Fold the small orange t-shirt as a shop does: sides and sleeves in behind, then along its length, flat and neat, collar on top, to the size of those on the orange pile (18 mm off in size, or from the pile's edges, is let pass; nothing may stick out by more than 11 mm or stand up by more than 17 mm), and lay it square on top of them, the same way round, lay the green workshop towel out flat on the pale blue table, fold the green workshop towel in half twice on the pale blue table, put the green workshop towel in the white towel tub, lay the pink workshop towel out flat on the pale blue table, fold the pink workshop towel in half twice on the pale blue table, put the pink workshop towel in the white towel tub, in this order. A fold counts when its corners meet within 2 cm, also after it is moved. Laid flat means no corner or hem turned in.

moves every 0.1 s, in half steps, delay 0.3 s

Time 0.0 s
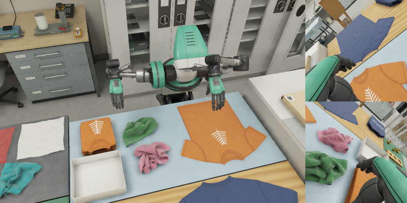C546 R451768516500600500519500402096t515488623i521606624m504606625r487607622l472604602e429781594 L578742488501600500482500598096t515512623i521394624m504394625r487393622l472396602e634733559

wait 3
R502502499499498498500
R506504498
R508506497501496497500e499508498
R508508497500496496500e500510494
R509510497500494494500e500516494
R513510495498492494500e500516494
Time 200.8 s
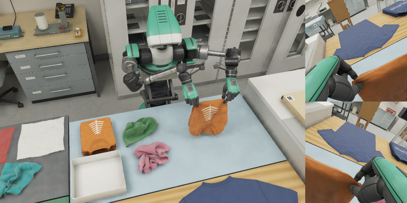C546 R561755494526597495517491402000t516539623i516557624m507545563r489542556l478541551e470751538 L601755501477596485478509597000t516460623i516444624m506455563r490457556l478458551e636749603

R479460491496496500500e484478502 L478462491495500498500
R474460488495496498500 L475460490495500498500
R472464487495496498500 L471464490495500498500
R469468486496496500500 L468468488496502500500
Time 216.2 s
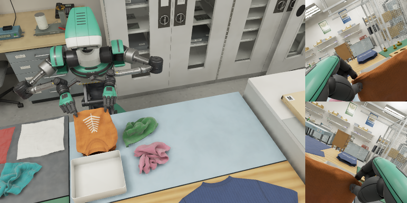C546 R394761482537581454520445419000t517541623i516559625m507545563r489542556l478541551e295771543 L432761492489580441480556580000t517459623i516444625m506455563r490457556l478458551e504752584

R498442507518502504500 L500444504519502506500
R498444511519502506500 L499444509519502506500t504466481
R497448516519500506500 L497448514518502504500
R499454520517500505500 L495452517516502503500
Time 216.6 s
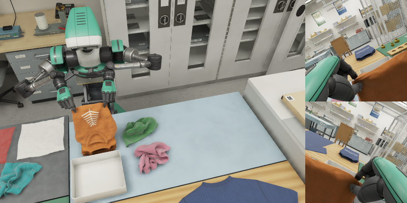C546 R394750482535587464521456413000t517541623i516558625m507545563r489542556l478541551e302763538 L432750492487586452478545587000t517459623i516444625m506455563r490457556l478458551e502745582

R496464518512500504500 L495462517512502504500
R497472514510502503500 L497474514510500503500
R498484507 L498486507
L501494502
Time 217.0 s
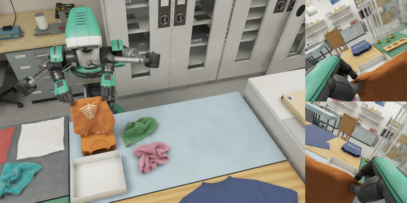C546 R393740485532592475522467408000t517540623i516558625m507545563r489542556l478541551e307756536 L432740495484591463478533592000t517459623i516444625m506455563r490457556l478458551e499740580

hold
hold
hold
hold
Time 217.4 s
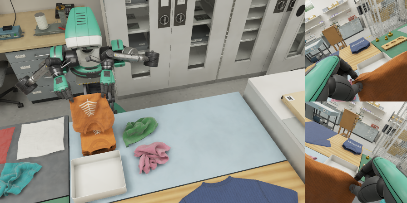C546 R393738487530593478522471407000t517540623i516558625m507545563r489542556l478541551e308755535 L431738496483592466478530593000t517459623i516444625m506455563r490457556l478458551e498739580

B500503500
B500508500
B500516500
B500523500
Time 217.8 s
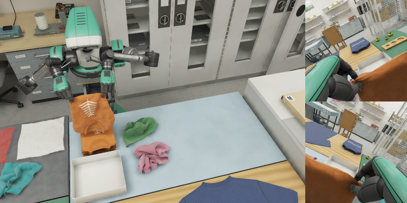C546 R393738487530593478522471407000t517540623i516558625m507545563r489542556l478541551e308755535 L431738496483592466478530593000t517459623i516444625m506455563r490457556l478458551e498739580

B500530500
B500536500
B500542500
B500547501
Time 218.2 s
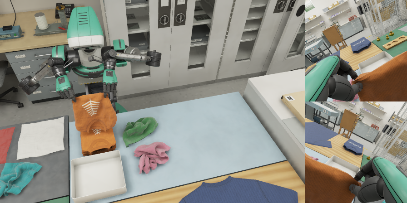C546 R399738488531593478522471407000t517540623i516558625m507545563r489542556l478541551e316755537 L438738497483592466478530593000t517459623i516444625m506455563r490457556l478458551e506739581

B500553501
B500558501
B500562500
B500566500
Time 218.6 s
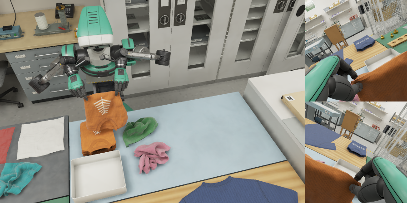C546 R416738491531593478522471407000t517540623i516558625m507545563r489542556l478541551e334755540 L455738501483592466478530593000t517459623i516444625m506455563r490457556l478458551e524739585

B500569500
B500571501
B500573501
B500574501
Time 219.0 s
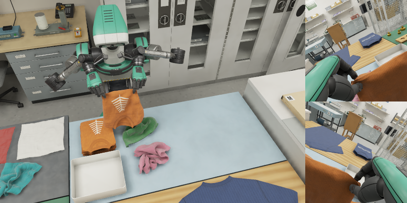C546 R441738496531593478522471407000t517540623i516558625m507545563r489542556l478541551e360755545 L480738506483592466478530593000t517459623i516444625m506455563r490457556l478458551e550739590

B500575500
B500574501
B500574501
B500572501
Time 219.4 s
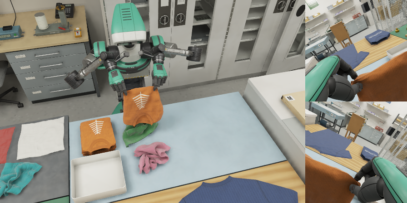C546 R471738502531593478522471407000t517540623i516558625m507545563r489542556l478541551e389755551 L509738511483592466478530593000t517459623i516444625m506455563r490457556l478458551e579739596

B500570500
B500566500
L496498501 B500563500
B500558501
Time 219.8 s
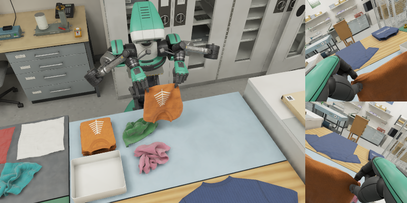C546 R500738507531593478522471407000t517540623i516558625m507545563r489542556l478541551e418755556 L538738517483592465477530593000t517459623i516444625m506455563r490457556l478458551e608739602

B500554501
B500549501
B500544500
B500537500
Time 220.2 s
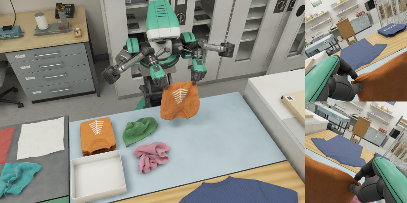C546 R524738512530593478523471407000t517540623i516558625m507545563r489542556l478541551e441755561 L563738522483592465477530592000t517459623i516444625m506455563r490457556l478458551e631739607

B500530500
B500524500
B500517500
B500510500
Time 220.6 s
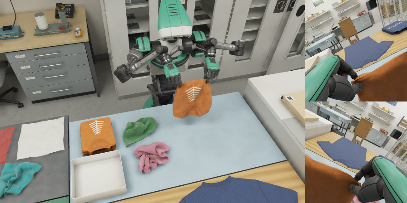C546 R541738516530593478523471407000t517540623i516558625m507545563r489542556l478541551e457755564 L580738526483592465477530592000t517459623i516444625m506455563r490457556l478458551e646739610

hold
hold
hold
hold
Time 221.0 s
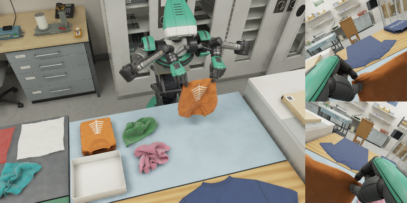C546 R547738517530593478523471407000t517540623i516558625m507545563r489542556l478541551e461755565 L586738527483592465477530592000t517459623i516444625m506455563r490457556l478458551e651739611

hold
hold
hold
hold
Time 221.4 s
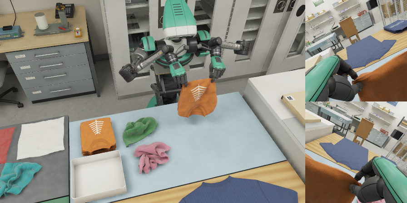C546 R546738517531593478523471407000t517540623i516558625m507545563r489542556l478541551e461755565 L585738527483592465477530592000t517459623i516444625m506455563r490457556l478458551e651739611

hold
hold
hold
hold
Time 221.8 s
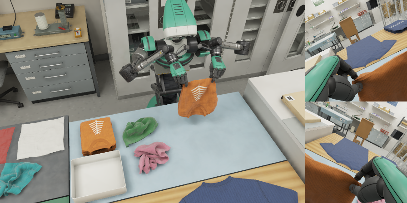C546 R546738517531593478523471407000t517540623i516558625m507545563r489542556l478541551e461755565 L585738527483592465477530592000t517459623i516444625m506455563r490457556l478458551e651739611

hold
R499500509 L499500509503500501500
R496502518503500501500 L498502518
R494506530507500502500 L495506527505500502500
R492510537510500503500 L493508534507502502500
R493514543510500503500 L492512541511502502500
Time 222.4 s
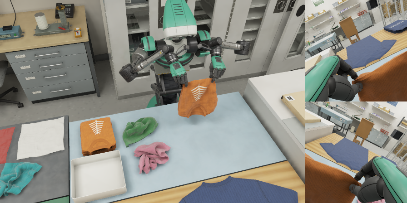C546 R546738518531593478523471407000t517540623i516558625m507545563r489542556l478541551e461755565 L585738527483593466477529593000t517459623i516444625m506455563r490457556l478458551e651739611

R491516546510500503500 L491516546511502502500
R492516548511500502500 L491518546511500502500
R492518548511500502500 L493518545511500502500
R491520546511500502500 L493520543511500502500
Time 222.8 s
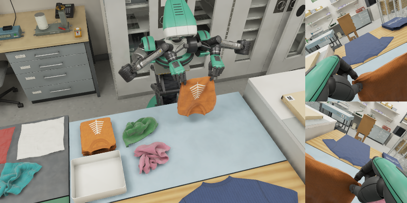C546 R545740525529594483523476406000t517540623i516558625m507545563r489542556l478541551e459756565 L583740535481594471477524594000t517459623i516444625m506455563r490457556l478458551e653740613

R491522544510500503500 L493522543512502504500
R490524542512500504500e487502505 L492524541512502504500e509500514
R492526541512500504500e482494509 L492526541514500503500
R491528540514500503500e477488513 L489528540513500501500
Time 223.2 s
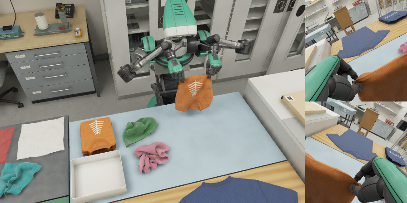C546 R543744535528595490523483404000t517540623i516557625m507545563r489542556l478541551e457757566 L582744544480595478477517596000t517459623i516444625m506455563r490457556l478458551e655741615

R491530540514500503500e481492511 L490530538514500503500
R492532535514500503500i507465480 L492532535511500502500
R491530529511500502500 L492530531511500502500
R493524522510500503500 L494522524509500501500
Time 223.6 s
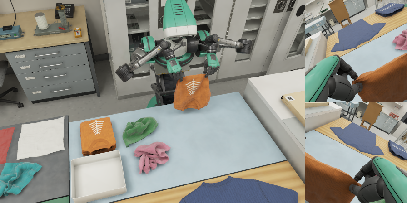C546 R541750543526597498523492403000t516540623i516557625m507545563r489542556l478541551e453756568 L580750552478597487477508597000t517459623i516444625m506455563r490457556l478458551e656741617

R495518517 L495516517507500502500
R497508510t504536480 L497510510
R500502504
hold
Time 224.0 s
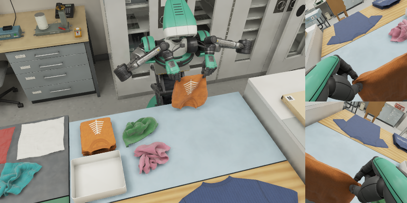C546 R540756549524597505523499403000t516540624i516557625m507545563r489542556l478541551e452758569 L579756558476597493477501597000t517459623i516444625m506455563r490457556l478458551e657742618

L500498500
hold
hold
hold
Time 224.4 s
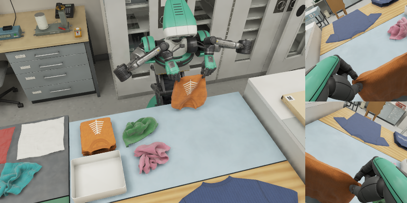C546 R540757550524597505523499403000t516539624i516557625m507545563r489542556l478541551e451758569 L579757559476597494477500597000t517459623i516444625m506455563r490457556l478458551e657743618

hold
hold
R500506496503500501500 L500504496
R502512489 L501512487503500501500
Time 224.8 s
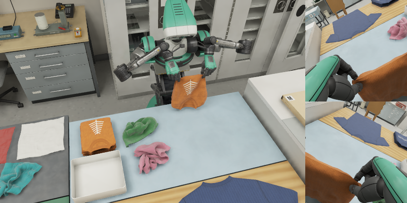C546 R540757550524597505523499403000t516539624i516557625m507545563r489542556l478541551e451758569 L579757559476597494477500597000t517459623i516444625m506455563r490457556l478458551e657743618

R504520477504500500500 L504520477505500502500
R506524470506500500500 L506524470
R507530466507500502500 L507528466504500500500
R507530461507500502500 L508530463507500502500
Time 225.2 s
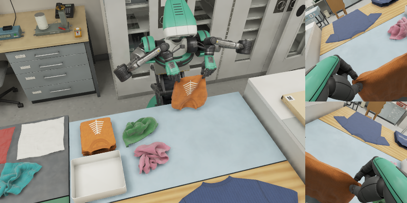C546 R540758548524597506523501403000t516539624i516557625m507545563r489542556l478541551e452759569 L579758557476597495477499597000t517459623i516444625m506455563r490457556l478458551e657744618

R508528459507500502500 L508528459507500502500
R509526456506500500500 L509526456505500502500
R511524455504500500500 L511524455505500502500
R511522453505500502500 L511522455505500502500
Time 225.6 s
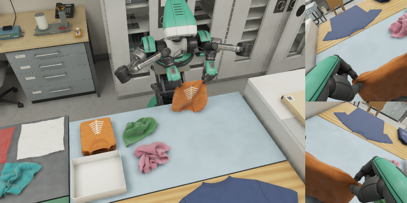C546 R541764541523597511523506403000t516539624i516557625m507545563r489542556l478541551e453762568 L580764550475597500477494597000t517459623i516444625m506455563r490457556l478458551e656747615

R512520453505500502500 L511520453506500500500
R512520453506500500500 L511522453506500500500
R511522453506500500500 L512522453505500502500
R511524453507500502500 L512522453505500502500e487504483
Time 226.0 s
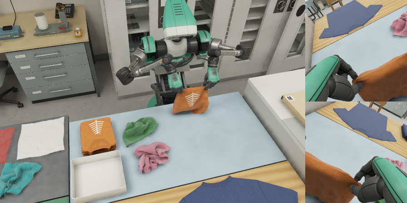C546 R543769532521596515523510403000t516539624i516557625m507545563r489542556l478541551e456764567 L582769541473596504477490597000t517459623i516444625m506455563r490457556l478458551e654749612

R511524455507500502500 L513524455507500502500e484502480
R511524455507500502500 L511524455507500502500e484504480
R509524456507500502500 L510526458507500502500
R511526455507500502500e524496491 L509526456507500502500
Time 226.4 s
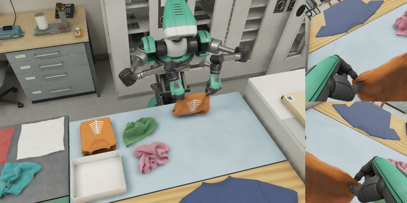C546 R546774523520596520523515404000t516539624i516557625m507545563r489542556l478541551e461765565 L584773532473596508478485596000t517459623i516444625m506455563r490457556l478458551e651750608

R511526455507502502500 L509528456507500502500
R512528457507502502500 L511528455507500502500
R510530458507500502500 L510530458507498502500
R508532459507500502500 L511530460507498502500
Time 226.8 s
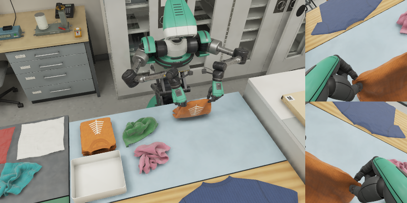C546 R548779514519595526523521405000t516539624i516556625m507545563r489542556l478541551e466765563 L586779523471595514478479595000t517459623i516444625m506455563r490457556l478458551e647752603

R509532460507500502500 L511532460507500502500
R510532462507500502500 L509532460507500502500
R510534462509500501500 L508534463507500502500
R508536465509500501500 L508534465507500502500
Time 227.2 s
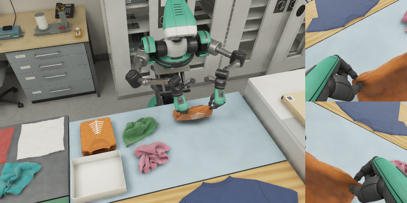C546 R550785506518593531522527406000t516539624i516556625m507545563r489542556l478541551e473765561 L588785515470593519478474594000t517459623i516444625m506455563r490457556l478458551e642754598

R509536467507500502500 L509536467507500502500
R509538467507500502500 L507538468508498504500
R507540468507502502500 L508540469508498504500
R508542469508502504500 L508542469507500502500
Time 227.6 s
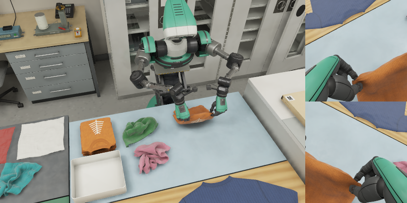C546 R552792498517591537523533408000t516539624i516556625m507545563r489542556l478541551e481766560 L590792507469592525479468592000t517459623i516444625m506455563r490457556l478458551e636757594

R508542469508500504500 L508542469506500500500
R509542471507500502500 L507542472509500501500
R507540474507500502500 L506540475507500502500
R505538479507500502500 L505538479507500502500
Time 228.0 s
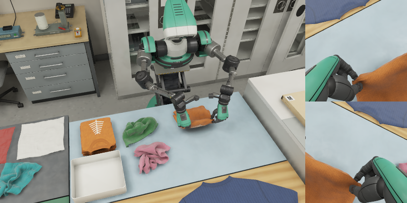C546 R553800492515590542521538410000t516539624i516556625m507545563r489542556l478541551e491765560 L591800501467590530479462590000t517459623i516444625m506455563r490457556l478458551e628759589

R505530483 L505530483
R501524491e558476513 L502522489
R499512498501502502500e534486511 L500510494500500500500
R498504501
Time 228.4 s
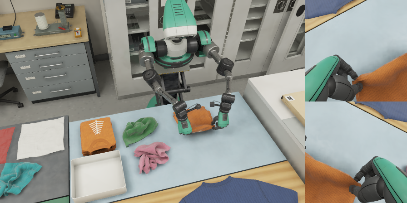C546 R554808487514587547522543413000t516539624i516556625m507545563r489542556l478541551e505761562 L593808496466587535480457588000t517459623i516444625m506455563r490457556l478458551e617761585

hold
hold
hold
hold
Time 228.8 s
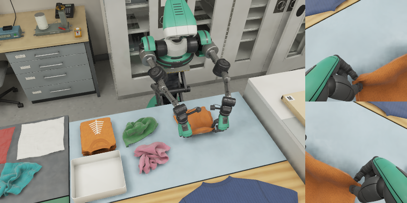C546 R554811487514587547520544413000t516539624i516556625m507545563r489542556l478541551e510758563 L593810495466587536480456588000t517459623i516444625m506455563r490457556l478458551e615761584

hold
R500500500t504535482i507468482 Lt503468483i506532482
R501500497499498498500t501522491i503480491m499500503r500499504l500499501 L502500499t501481492i503520491m500501504r500502503l501502502
R501498497497498499500t499501499i500499499m500499505r501498508l501498506e495502498 L503500501499498498500t499502499i500500499r500502507l501503504
R500498496497500499500t498496500i498503501m500499509r500499506l501497506e483508495 L500500500497498499500t497506501i497496501m500501509r500502508l501502507
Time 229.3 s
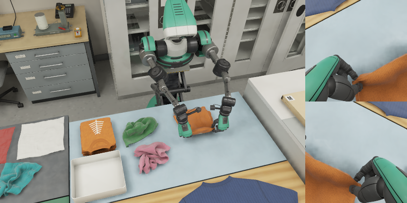C546 R554811486514587547520544412000t516539624i516556625m507545563r489542556l478541551e510758564 L593810495466587535480457588000t517459623i517444625m506455563r490457556l478458551e615761584

R499500496497502499500t497489500i495509500m500499508l501499506e478512493 L500502500497500499500t497513501i496490501l500501506
R499500498497500499500t498494500i497505500m500500502r500500502 L502502499497500499500t498510502i497492501m500500503r500501503
R499498498497500499500t500492500i498508500m500500502r500500502 L502500499497500499500t499509501i498492500m500500502r500500502
R500498500t500491500i499510500r500500502l500500501 Lt500509500i499491500m500500502r500500501
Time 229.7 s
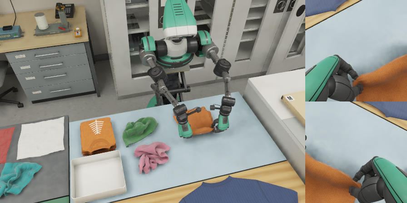C546 R555811486515588545521542412004t515533624i516561626m507543572r490541563l479539557e508759563 L593811495466588534479458588003t515466624i516439626m506457572r490459564l479461558e616761584

Ri500508500 Li500493500
Rr500499501
Lt500501500
hold
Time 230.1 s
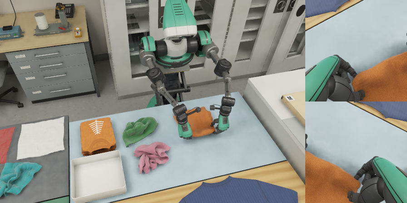C546 R555811485515588544521541411020t514523624i515571625m507543574r490541565l478539559e506760562 L593811495467588533479459589020t515478625i515429626m507457574r490460566l479461559e617761585

hold
R500500500t501500500
R499498498497500499500t501499500i500501500 L501496497497500499500t500501500i500499500
R502494493493500498500 L502492493493500498500
R500488487489500498500t500498500i500502500 L504488488489500498500t500502500i500498500
R503480484483500495500t500498500 L505480485482500496500
